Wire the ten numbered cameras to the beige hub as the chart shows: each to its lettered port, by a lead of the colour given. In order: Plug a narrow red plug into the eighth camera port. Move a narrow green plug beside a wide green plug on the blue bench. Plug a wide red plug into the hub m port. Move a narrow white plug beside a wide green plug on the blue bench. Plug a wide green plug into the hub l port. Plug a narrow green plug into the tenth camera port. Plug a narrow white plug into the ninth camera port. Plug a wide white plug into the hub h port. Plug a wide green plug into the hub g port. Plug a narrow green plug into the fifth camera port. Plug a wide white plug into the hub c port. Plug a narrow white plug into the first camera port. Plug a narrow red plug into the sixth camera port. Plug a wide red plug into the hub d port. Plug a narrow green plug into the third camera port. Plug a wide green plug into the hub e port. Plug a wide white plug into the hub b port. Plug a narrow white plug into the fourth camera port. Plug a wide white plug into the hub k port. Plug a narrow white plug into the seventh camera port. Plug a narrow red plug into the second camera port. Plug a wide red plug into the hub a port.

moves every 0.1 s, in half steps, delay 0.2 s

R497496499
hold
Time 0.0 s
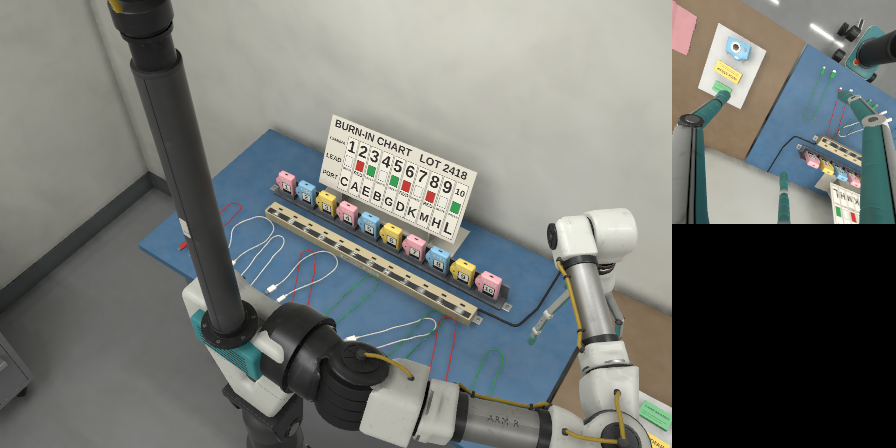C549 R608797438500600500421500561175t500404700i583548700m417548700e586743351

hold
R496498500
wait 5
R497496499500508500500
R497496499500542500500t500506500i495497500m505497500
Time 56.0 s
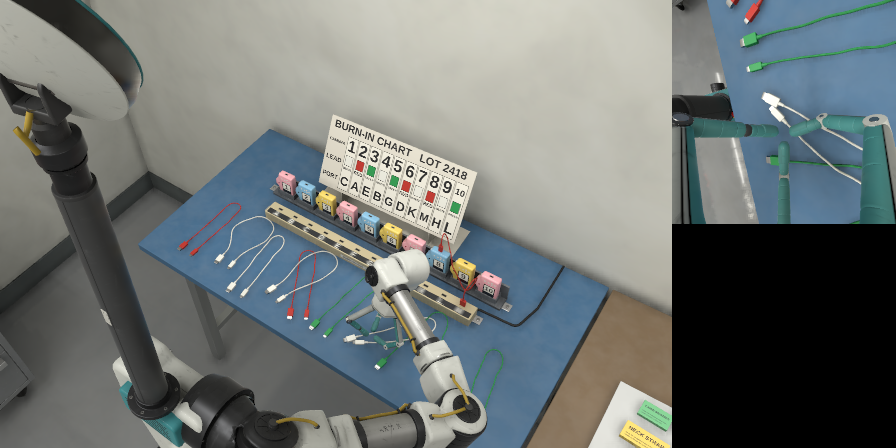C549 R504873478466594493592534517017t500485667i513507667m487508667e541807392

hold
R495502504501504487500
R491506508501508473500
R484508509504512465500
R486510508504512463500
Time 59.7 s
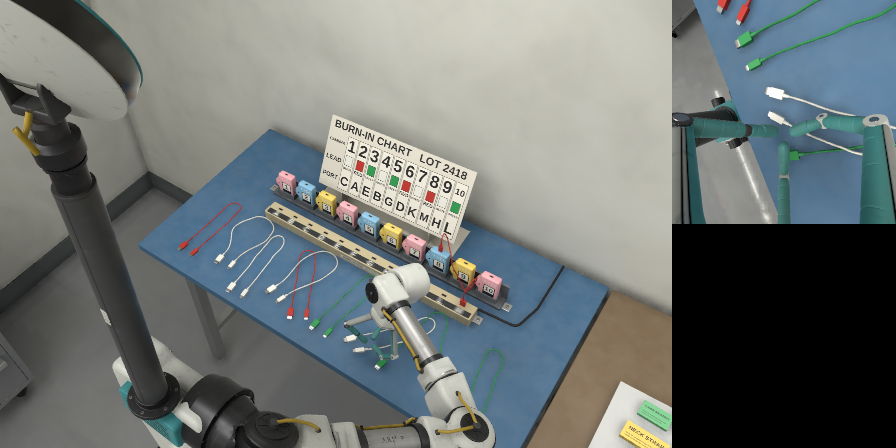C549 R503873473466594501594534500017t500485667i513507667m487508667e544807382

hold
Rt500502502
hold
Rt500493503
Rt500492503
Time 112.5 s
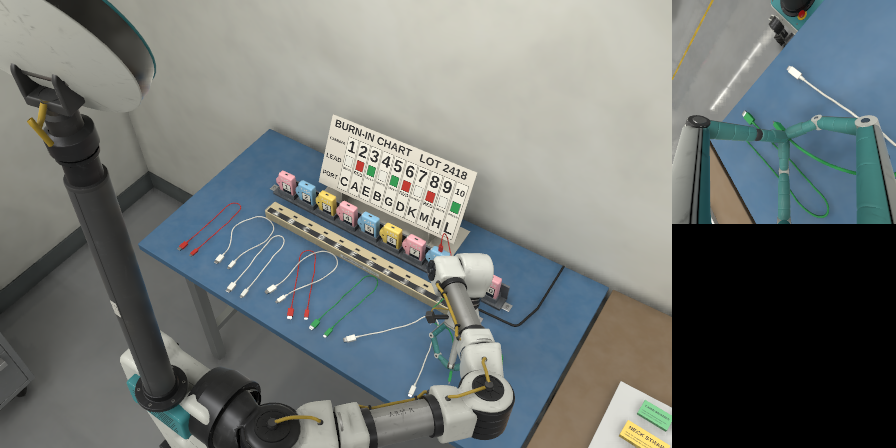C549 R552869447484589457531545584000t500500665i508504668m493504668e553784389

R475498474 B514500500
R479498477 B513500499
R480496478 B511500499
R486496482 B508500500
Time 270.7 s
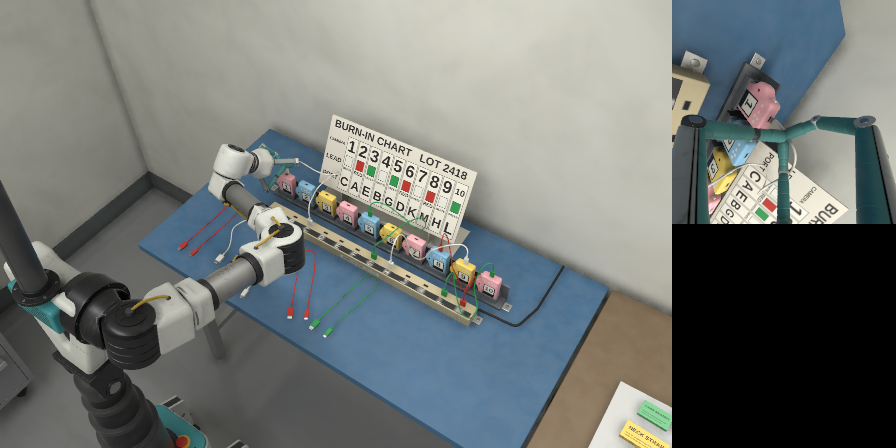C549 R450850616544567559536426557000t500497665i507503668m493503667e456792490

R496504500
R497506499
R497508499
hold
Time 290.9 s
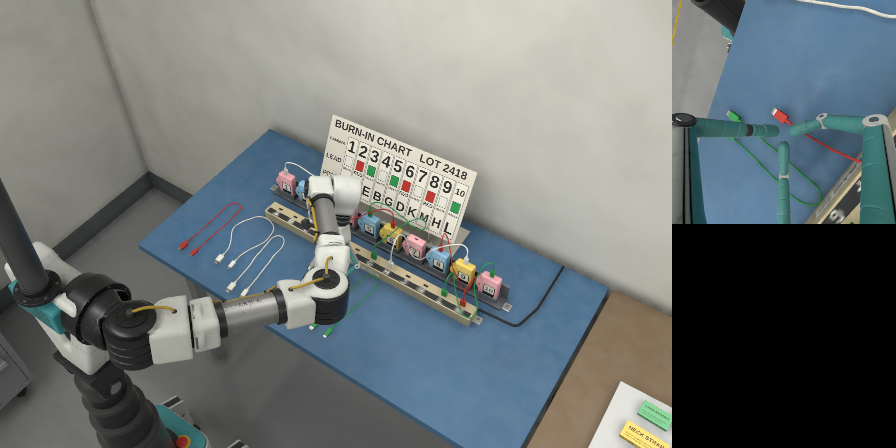C549 R476871523476593472560537571016t500486670i513507668m487507667e479786453

Rt500492503
Rt500492503
Rt500491503
Rt500491503
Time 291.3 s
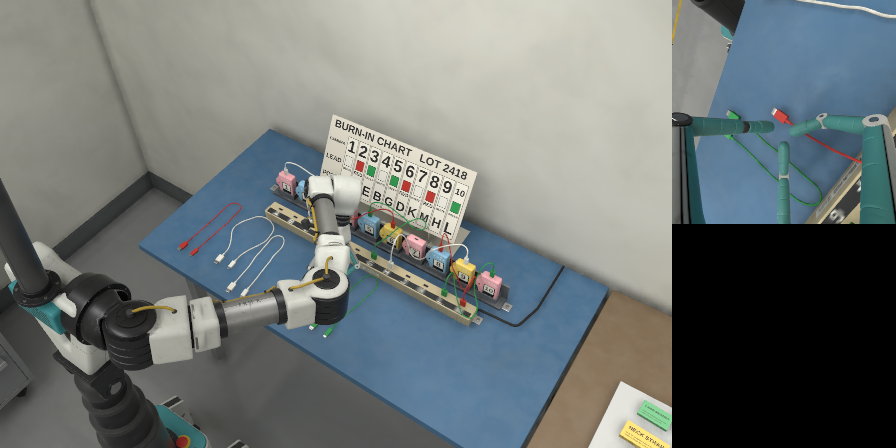C549 R476871523476593472560537571023t500476674i513507668m487507667e479786453

Rt500491502
Rt500492502
Rt500494502
Rt500496502
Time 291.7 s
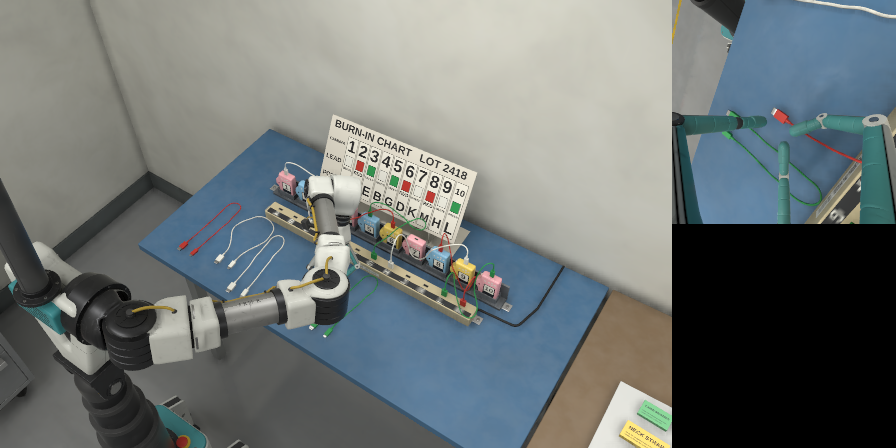C549 R476871523476593472560537571031t500464678i513507668m487507667e479786453

R495502498t500497502
R483530492500498500500t500497502e498510501
R472558486500496500500t500497502
R474560485500496500500t500497502
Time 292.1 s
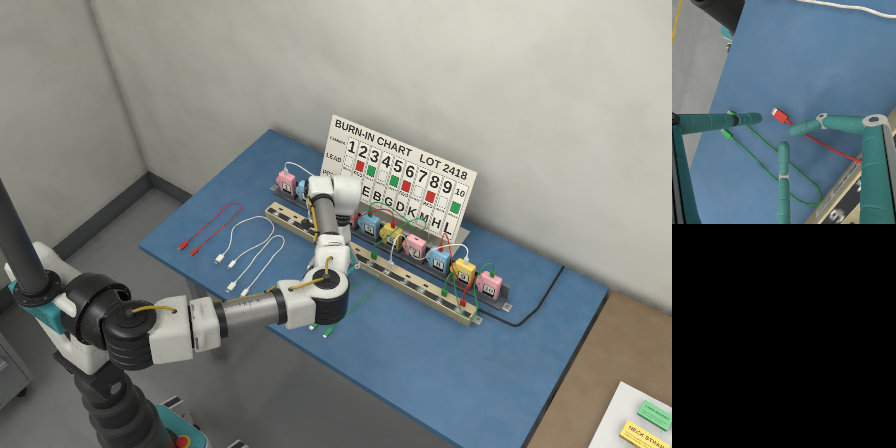C549 R475871523476593472560537571035t500458681i513507668m487507667e479787453

R483540492t500496502
R492516497t500496502
R496506500t500496502
Rt500496502
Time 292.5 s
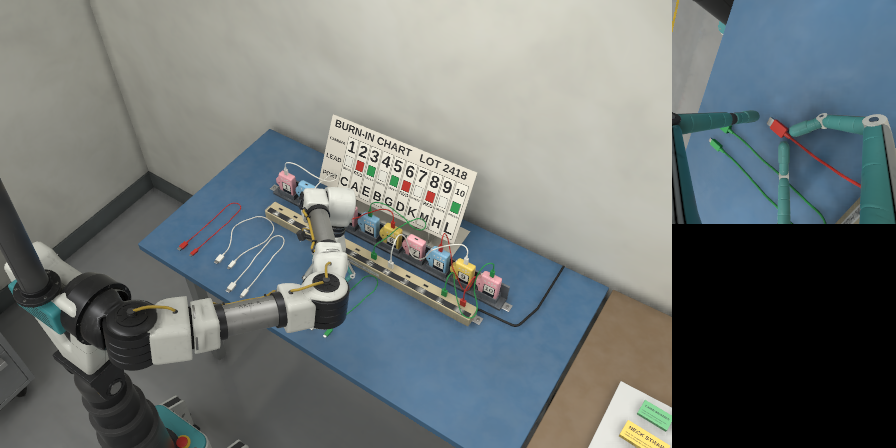C549 R472881521477593471558537572038t500453684i513507668m487507667e479790452

Rt500496502
Rt500496502
Rt500517493i497499500m502499500
Rt500521486i495497500m504498500
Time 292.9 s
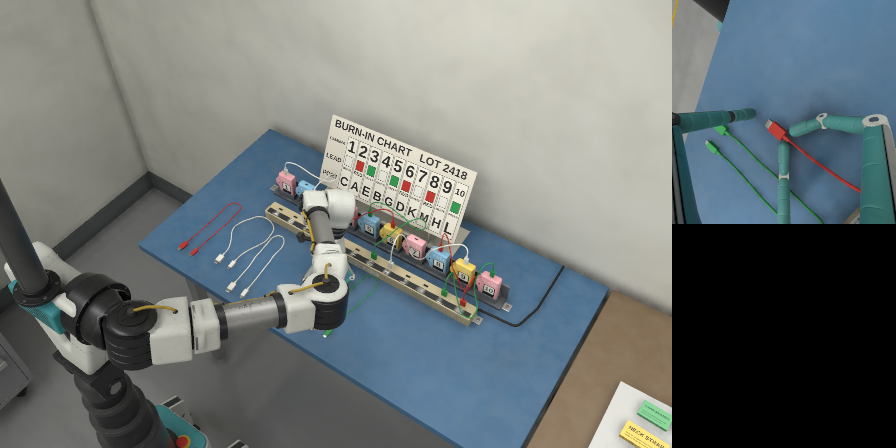C549 R472881521477593471558537572042t500448686i513507668m487507667e479790453

R498498501t500517486m504498500
R501498502t500507489i496497500m504498500
Rt500505494i495497500m504497500
Rt500504497m504497500
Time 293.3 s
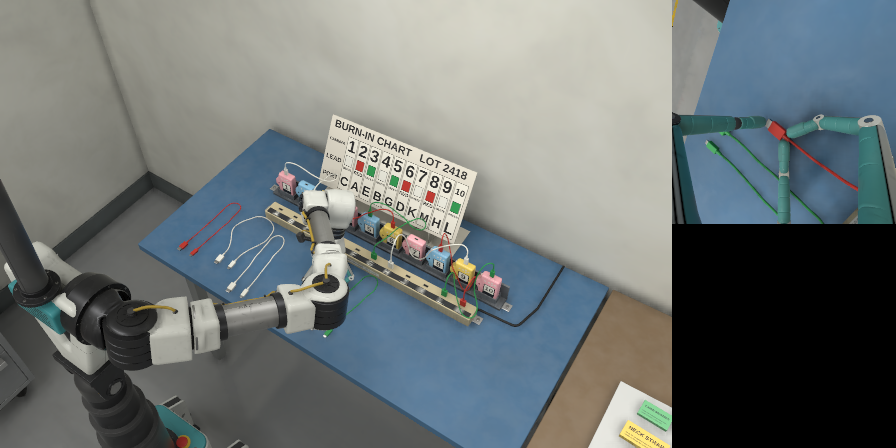C549 R472882521477593471558537572020t500469670i508504668m491505667e479791453

R498498501t500504499i500500499m500501500
R499498503t500505500i500501499m500501499
Rt500505500
R498492501t500505501
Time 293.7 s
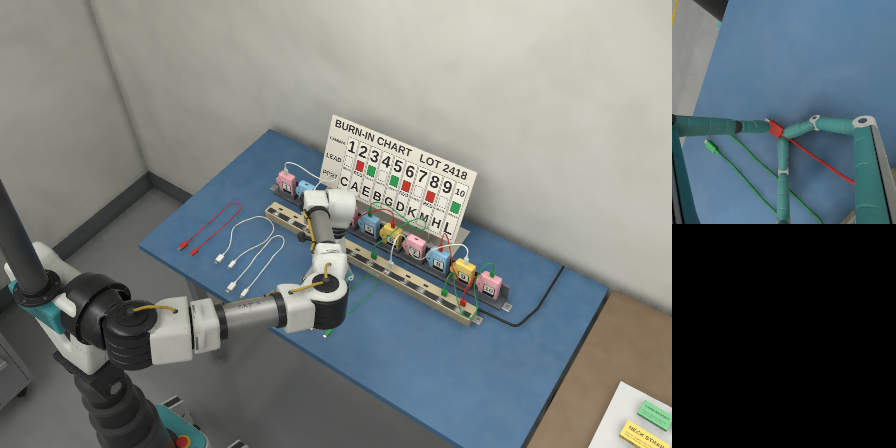C549 R472882521477593471558537572015t500475667i507503668m492504668e478791453

R498486501t500505500
R498476501t500505500
R499468503t500505500
R502456504t500505500
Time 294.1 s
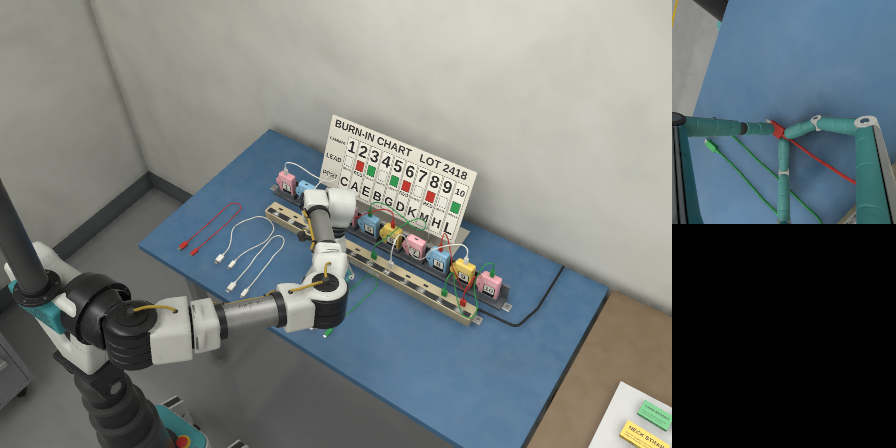C549 R472881522477593471558537572011t500481668i507504668m492505667e479790453

R502448505t500505500
R506446508t500505500
R507450510t500505500
R506466508t500505500
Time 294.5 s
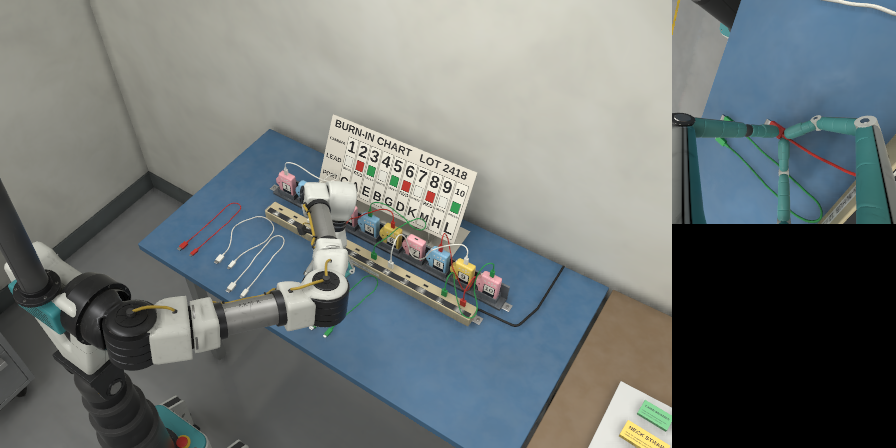C549 R473873523477593472558537572007t500488668i507504668m492505667e479787453

Rt500505500
Rt500505500
Rt500501499i498499499m502499499
Rt500502497i494497496m505497497
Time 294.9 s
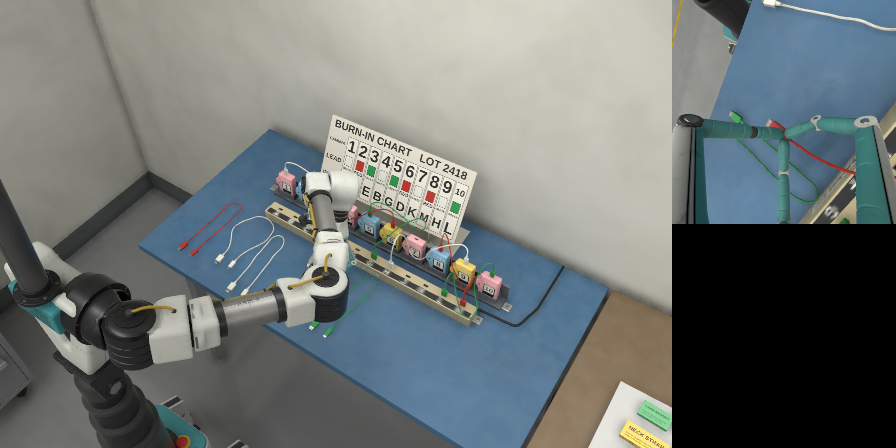C549 R474868524477593471558537572003t500494668i507504668m492505667e479785454

Rt500505495i491495494m509495495
Rt500506496i490495494m510495495
Ri490495494m510496495
R496494502502500499500
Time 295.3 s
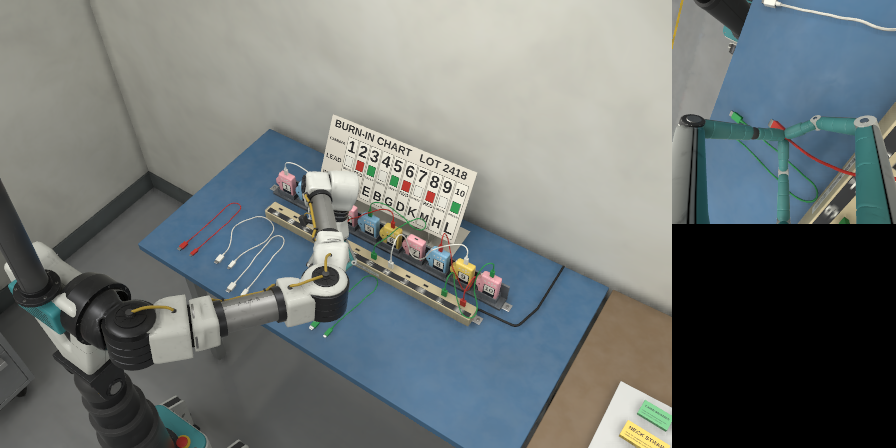C549 R475868524477593471558537572000t500496665i507503667m492503667e479785454

R499482512512498493500i489495494m510496494
R501466522523498483500t500505498e513478466
R500458530532498479500
R495458537534498478500
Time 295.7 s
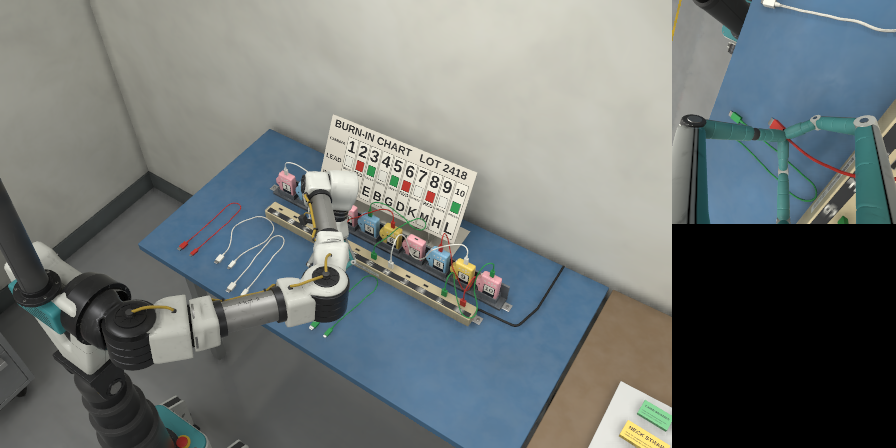C549 R475867525479595475559533574000t500497665i507503667m493503667e480784451

R491462545536498478500
R490466548536500478500
R489470549536500478500
R487474549536498478500
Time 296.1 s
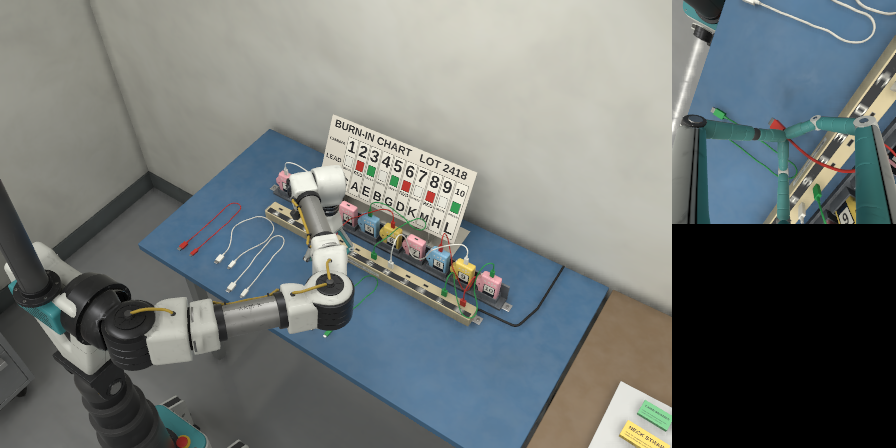C549 R475860534493600495561508579000t500497665i507503668m493503667e482781444

R487478549534498478500
R488480551534498478500
R488484553536498478500e502510484
R490490557536498478500
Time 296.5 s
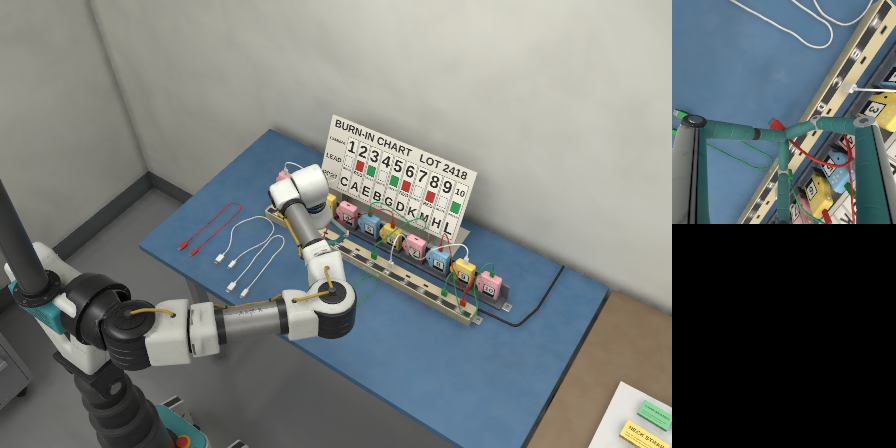C549 R475856546508598519559479578000t500497665i507503668m492503667e483782441

R493496558536498478500
R496502556536498478500
R500510555536498478500
R503518551536498478500
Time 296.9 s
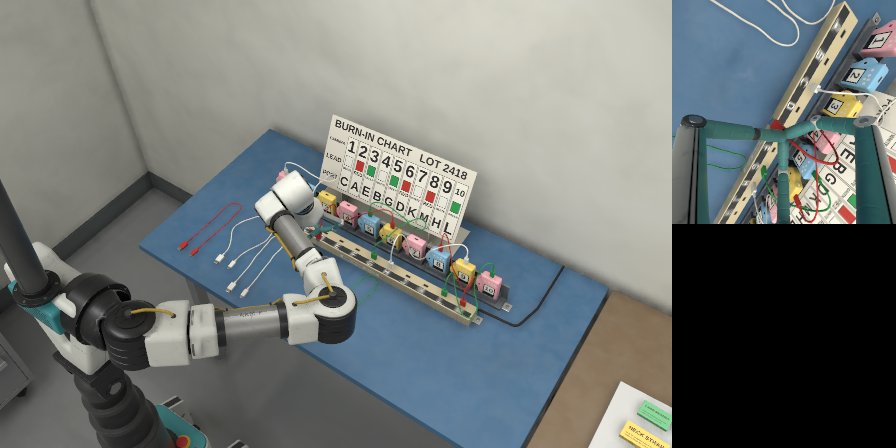C549 R475854557521589540554455571000t500497665i507503668m492503667e483786440

R508528547536498478500
R511538539533498481500
R508544529525498487500
R507542521e491532500
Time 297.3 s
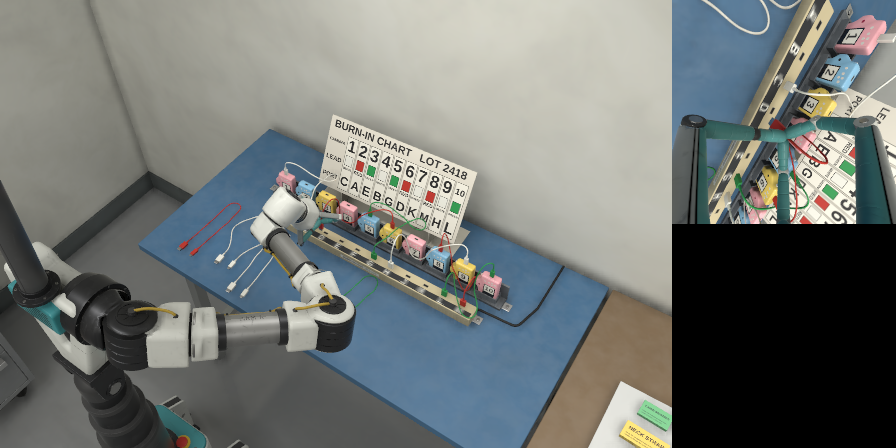C549 R477857566530577556547437562000t500497665i507503668m493503667e481795439

R503528512
R502512505
hold
hold
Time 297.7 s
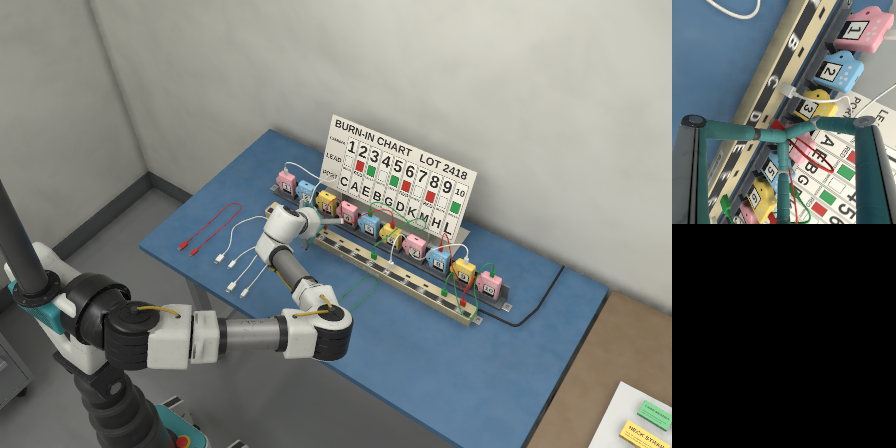C549 R478864571533571562544430557000t500497665i507503668m493503667e480799439

R497498499499500498500
hold
hold
R500498500496496500500
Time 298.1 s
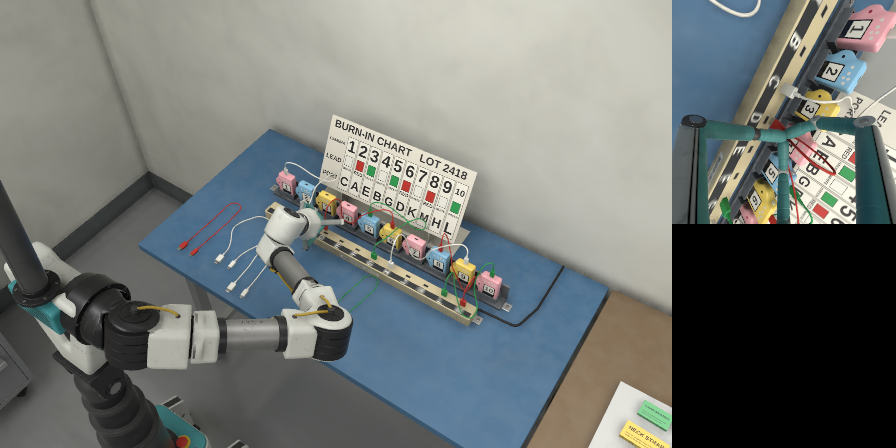C549 R479864570533571562544430557000t500497665i507503668m493503667e480799439

R501500502490492498500
R503500501488488497500
R500502500488488497500
R500502500
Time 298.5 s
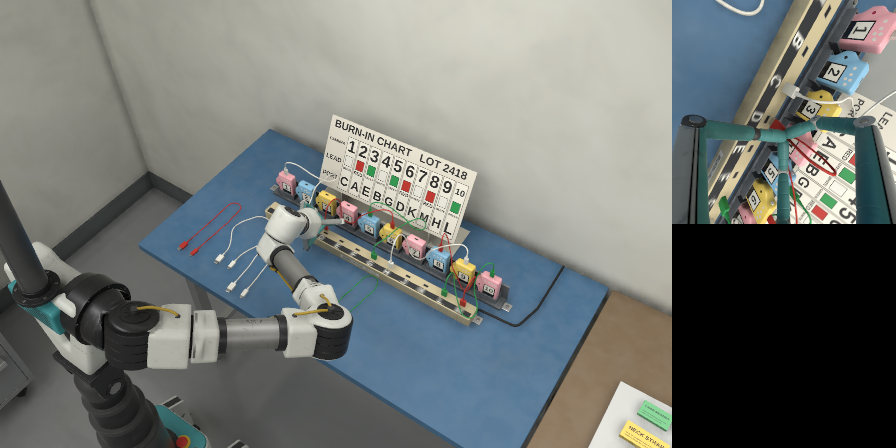C549 R479865570532574560540432562000t500497665i507503668m493503667e480798440

R497506499
hold
R497502499
hold
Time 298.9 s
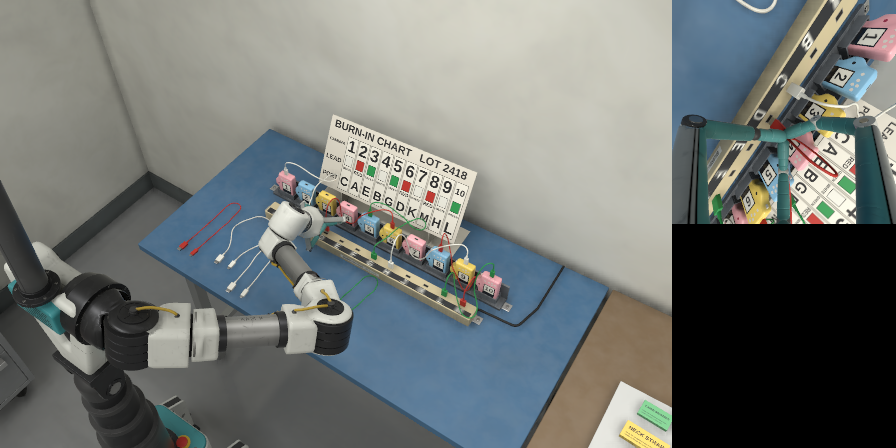C549 R479866570530575559538434565000t500497665i507503668m493503667e480797441

hold
R497496499
R497492497
R494492496
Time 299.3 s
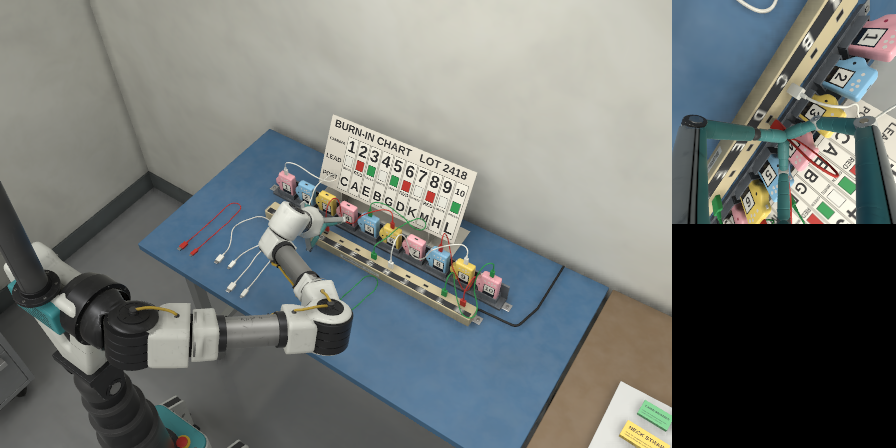C549 R479866570530575559538434565000t500497665i507503668m493504667e480797441

R491492495
R492496497
R495500498
R497504499
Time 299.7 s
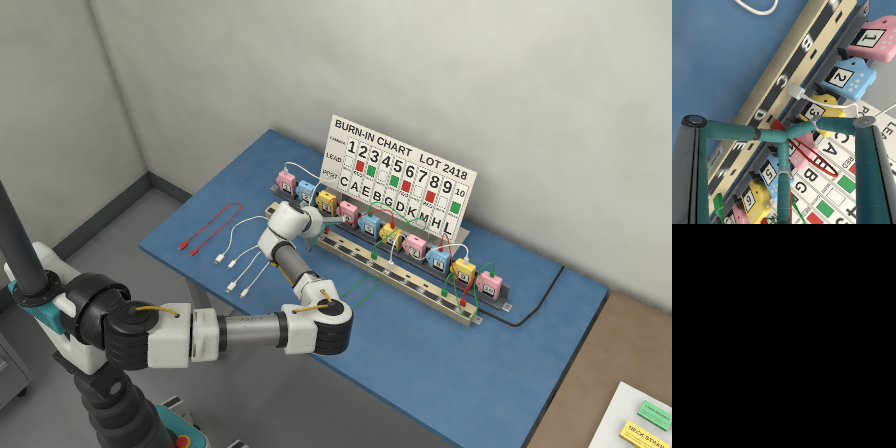C549 R478865570530575558538434565000t500497665i507503668m493503667e480796440

R497506499
R498506501
hold
hold
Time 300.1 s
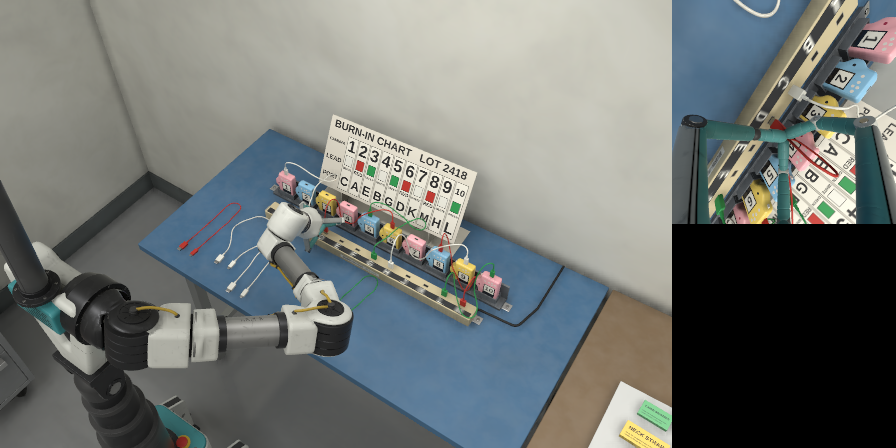C549 R478866570530575559538434565000t500497665i507503668m493504667e480797440

R497502499
hold
hold
R497508499
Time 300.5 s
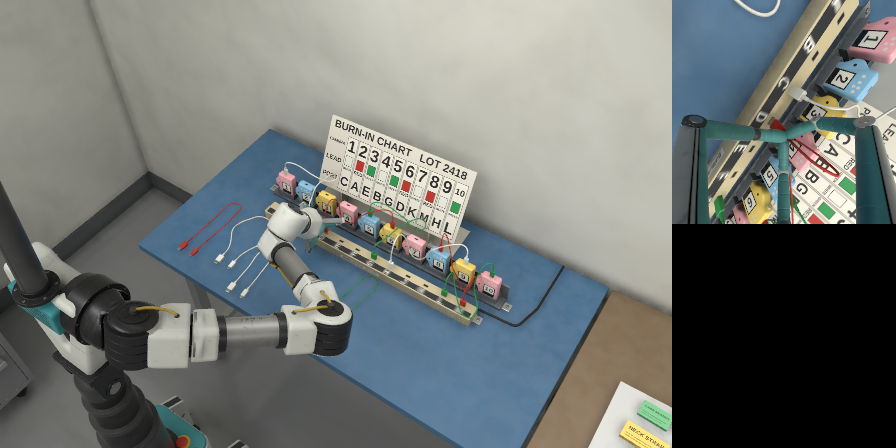C549 R478866570530575559538434565000t500497665i507504668m493504667e480797441

R497512499
R497516497
R498520496
R498524496
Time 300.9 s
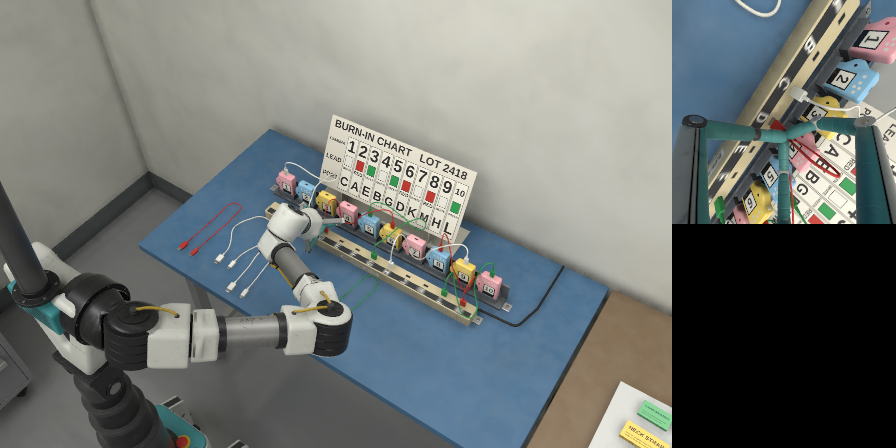C549 R478867570530575559538434565000t500498664i507504668m493504667e480798441

R498524496
R498522496
hold
hold
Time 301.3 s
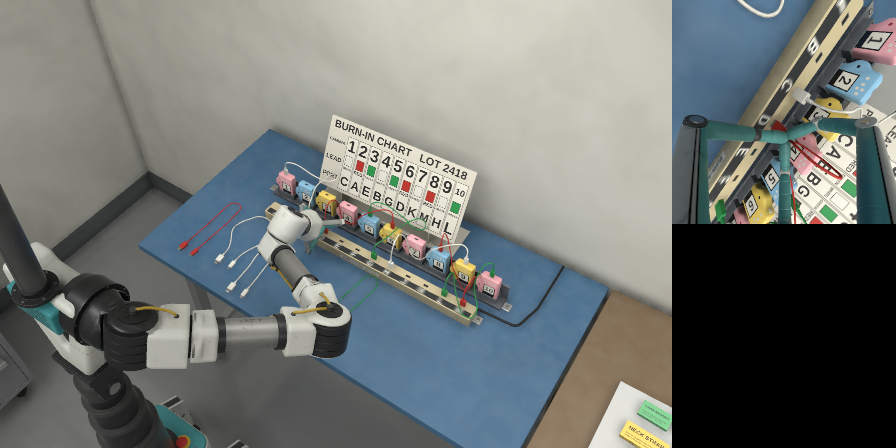C549 R478868570530575559538434565000t500499664i507505667m493506667e480799440

hold
R497504499t500502499i491493495m508494495
R497496499t500496501i497496497m503497497
R497494499t500489503i503500500m497500500
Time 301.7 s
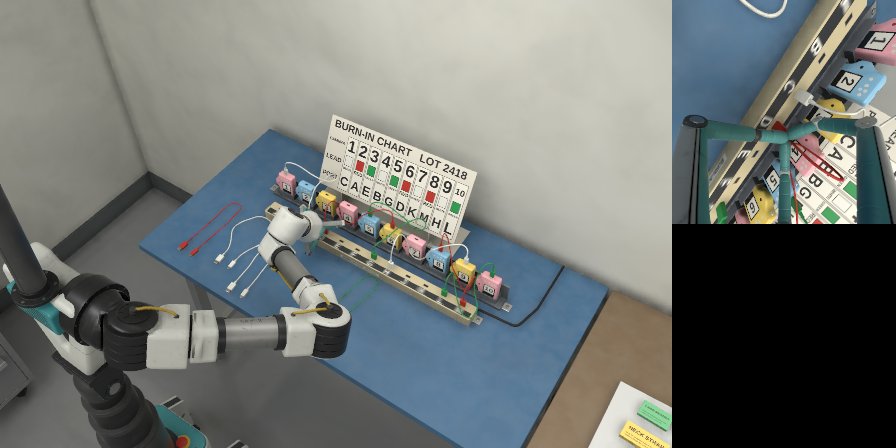C549 R478869570530575559538434565000t500499664i507505667m493506667e480799440

Rt500488504i506503501m495502501
R497494497t500490503i506504501m495504501
R497492497m497502501
R492484491t500499500i501501500
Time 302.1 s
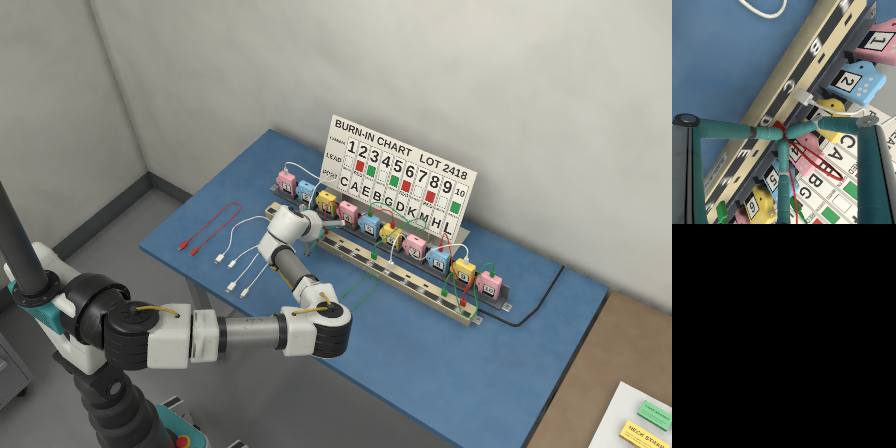C549 R478868569530575558538434565014t500486668i512507668m488506667e480799440

R487474481e508482483
R481456467
R477440453498500501500
R472436436488502507500
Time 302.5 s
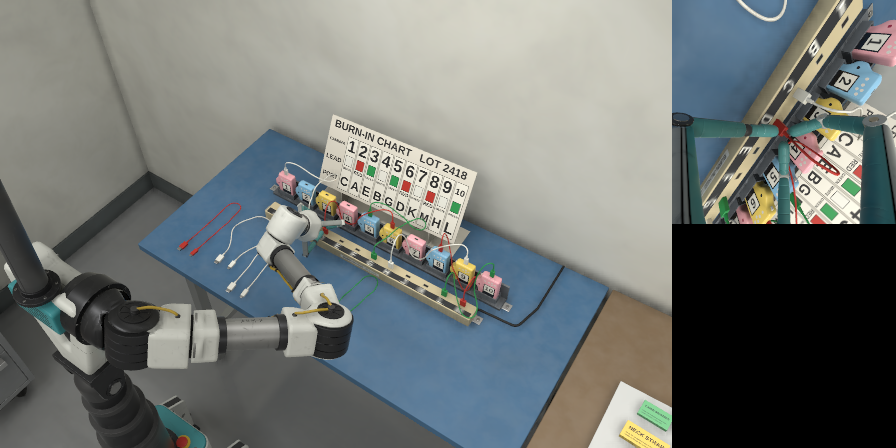C549 R477864567530575559538434565017t500485668i513508668m487507668e481796438

R473440423476504515500
R480452410466506522500
R490462404462506523500
R501472399462506523500e509444461
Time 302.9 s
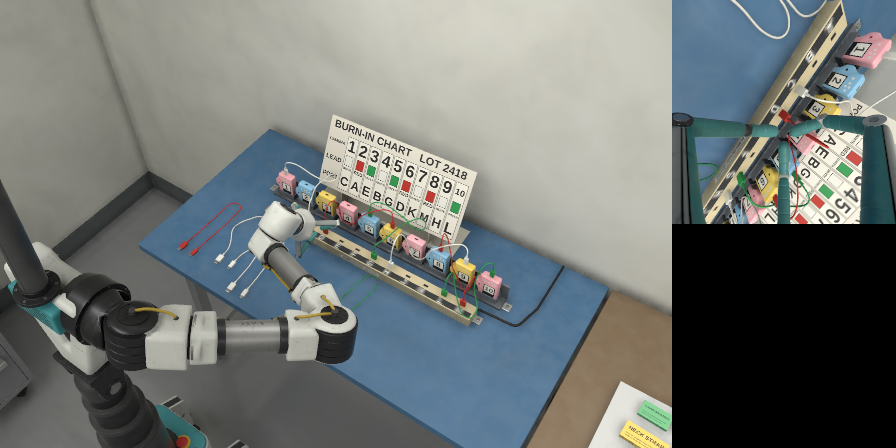C549 R473856555527581552542442569017t500485668i513508668m487507668e483788431

R510480397462506523500
R516488397462506523500
R519494398463506525500
R521502399463506525500
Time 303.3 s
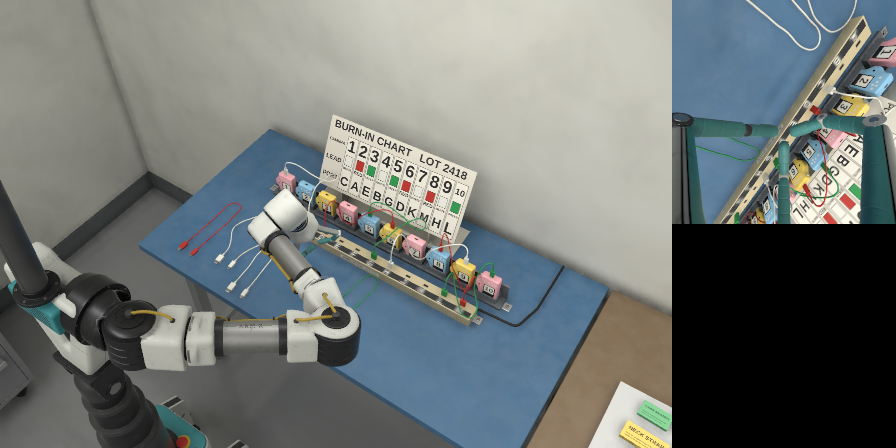C549 R473852536516594531552465578017t500485668i513508668m487507668e485779424

R522508401462506523500
R523516403462504523500
R524522406462506523500
R526532410464506522500
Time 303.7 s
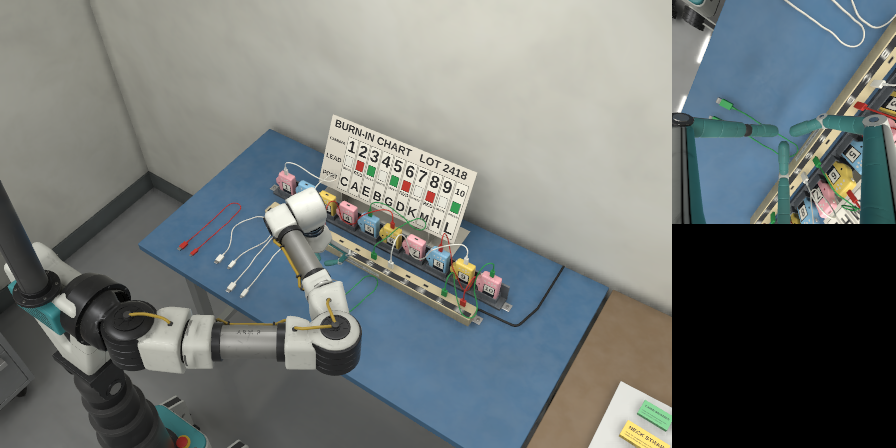C549 R477854514501600507558494581017t500485668i513508668m487507668e485777418

R526542414464506522500e500504500
R523556424464506522500e500512515
R518566437466506522500e500516526
R510570458474504516500
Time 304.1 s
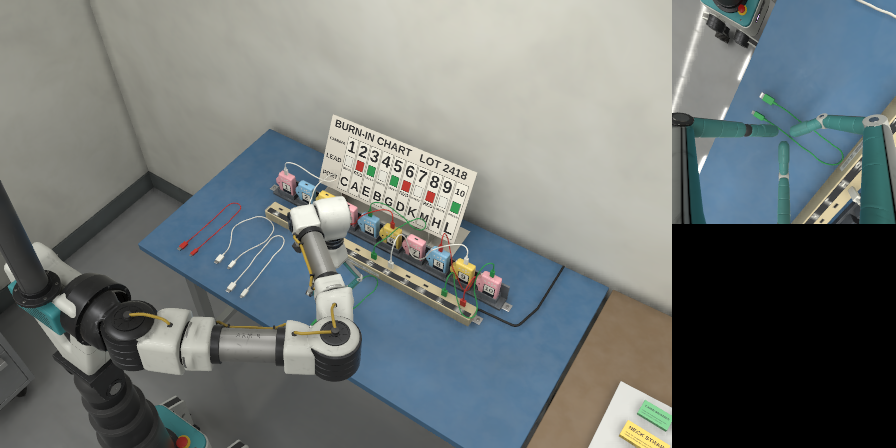C549 R481861497486598485560520577017t500485668i513508668m487507668e485777417

R505562476484502509500
R501540488
R500516496497500499500
hold
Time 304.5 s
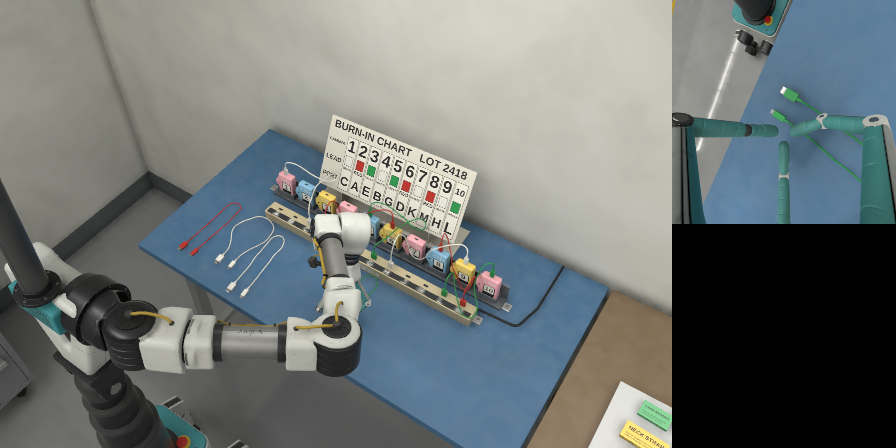C549 R482872491478594474559534573017t500485668i513508668m487507668e485781421

hold
hold
Rt500502502
hold
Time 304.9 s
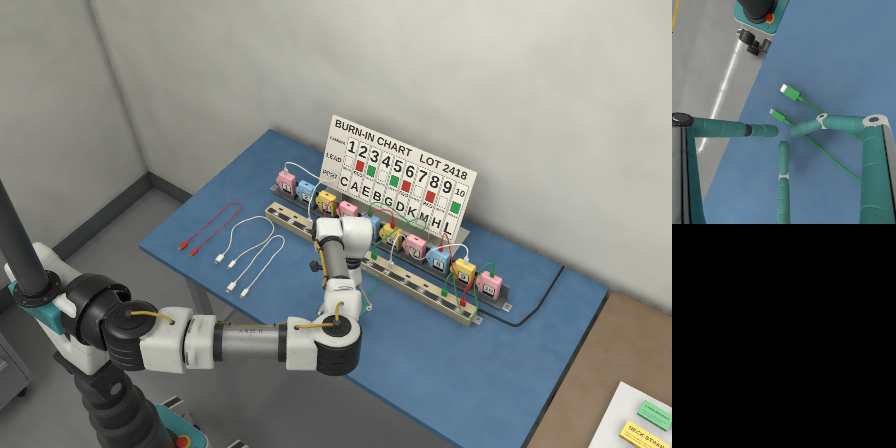C549 R482873490478594473559534573017t500485668i513508668m487507668e485781421

Rt500492504
Rt500492504
Rt500492503
Rt500492503
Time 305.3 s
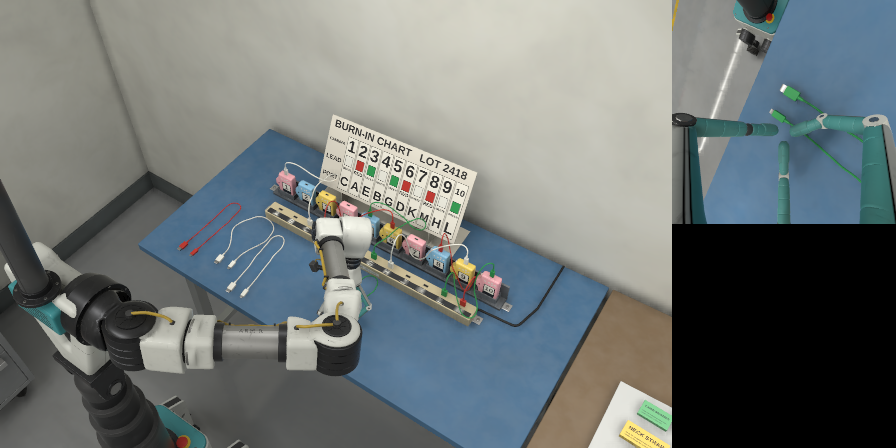C549 R482873491479594473559534573021t500479673i513508668m487507668e485781421

Rt500492503
Rt500491503
Rt500491503
Rt500492502
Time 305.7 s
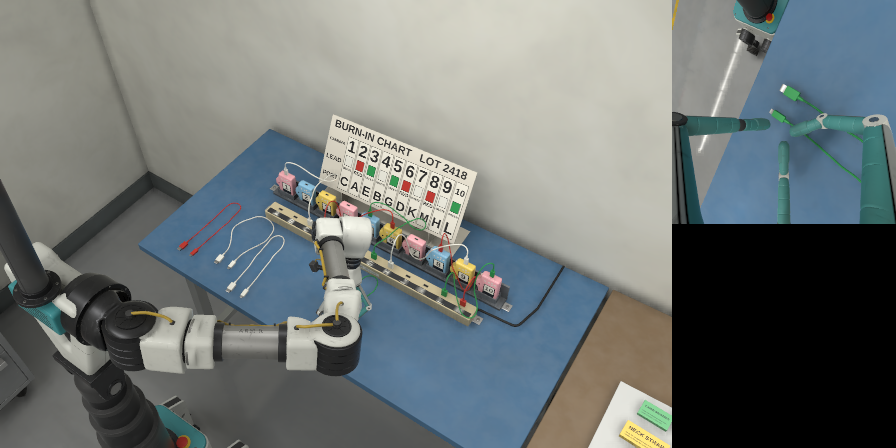C549 R482873491479594473559534573027t500470676i513508668m487507668e485781421

Rt500494502
Rt500495502
hold
R495502498t500497502
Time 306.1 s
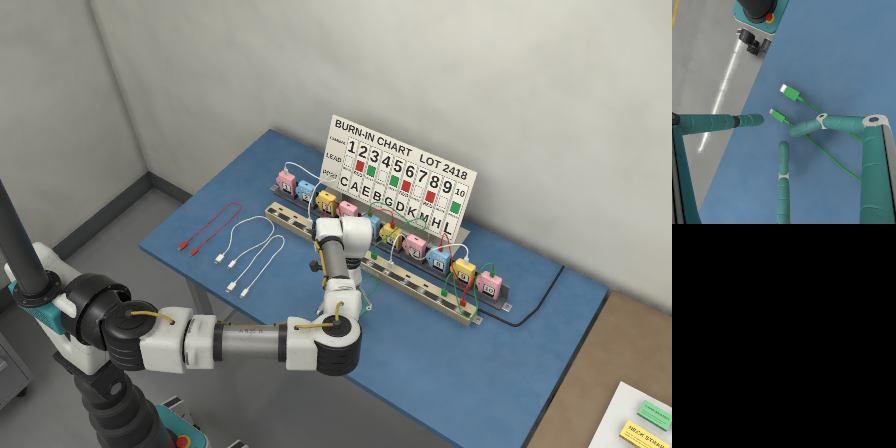C549 R482873490479594473559534573033t500460679i513508668m487507668e485781421

R485530491500498500500t500497502
R476556484500496500500t500497502
R477558486t500497502
R485538491t500496502
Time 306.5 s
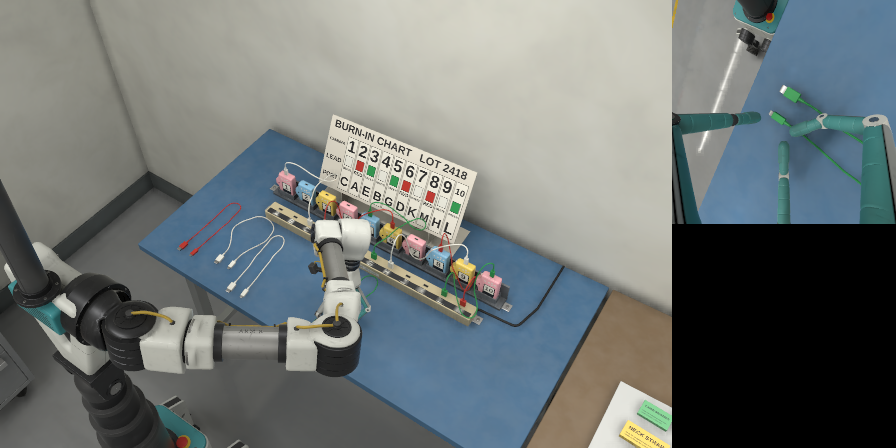C549 R480879489479594473558535574036t500456682i513508668m487507668e484783421

R495516498t500496502
Rt500496502
Rt500496502
Rt500496502
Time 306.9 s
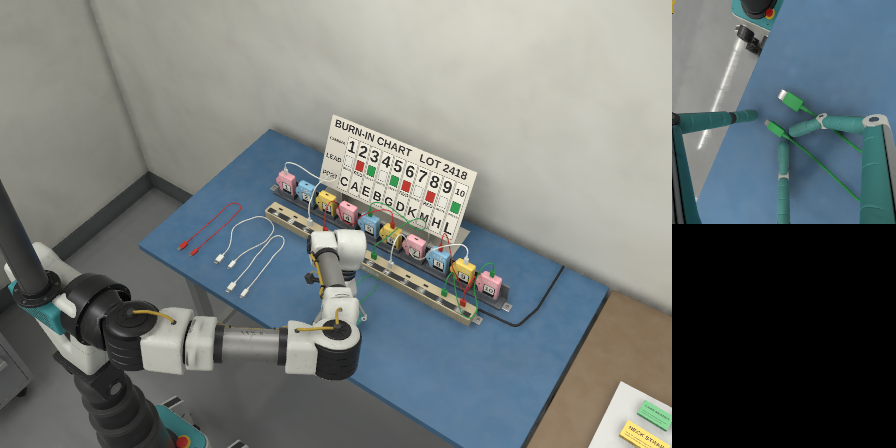C549 R479883488479594473558534574039t500451685i513507667m487506667e484785421

Rt500496502
Rt500517493i498499501m502500501
Rt500521486i496498501m504499501
R497500499t500517486
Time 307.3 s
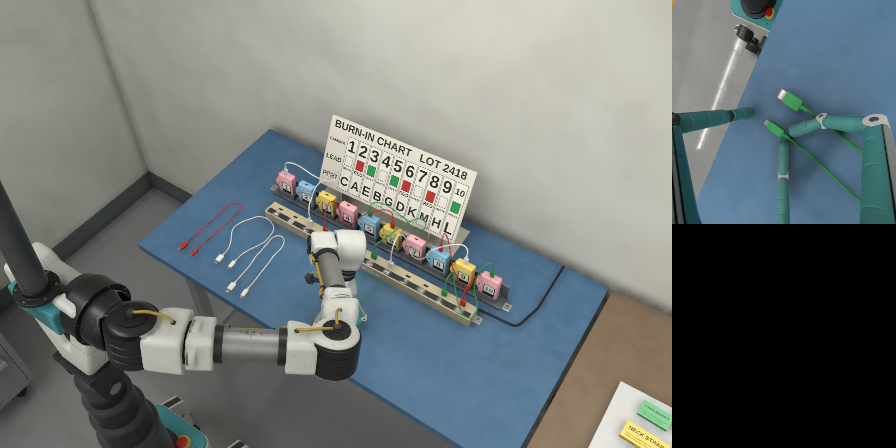C549 R479883489479594473558534574038t500451685i512507667m488506667e484785421

Rt500507489i496498500m504498500
R498500501t500505494i496498500m504498500
Rt500504497i496498500m504498500
R501500502t500505500i500501501m500501501
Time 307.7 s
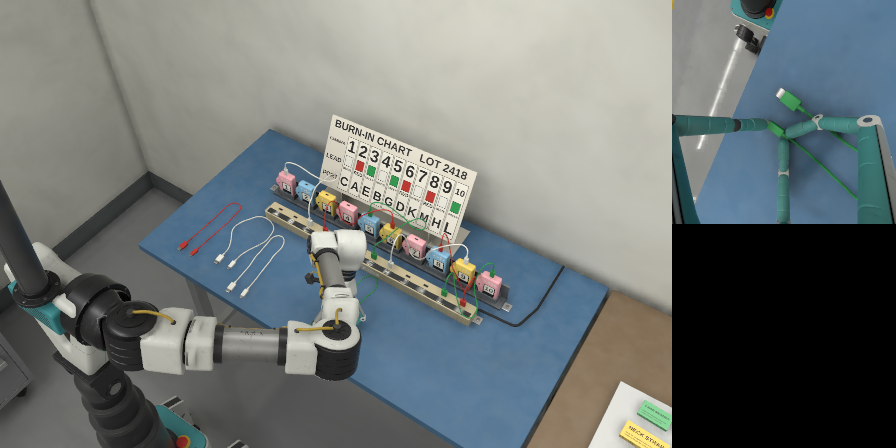C549 R479883489479594473558534574017t500472668i508503667m493503667e484785421

Rt500505500
Rt500505500
R498496501t500505500
R498490501t500505500
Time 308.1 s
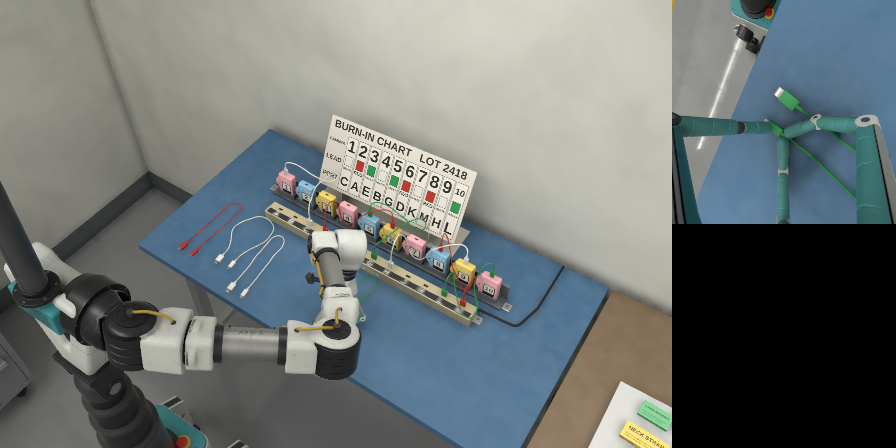C549 R480883489479594473558534574012t500478668i508503667m493503667e484785421

R499478503t500505500
R501466502t500505500
R502454504t500505500
R503448507t500505500
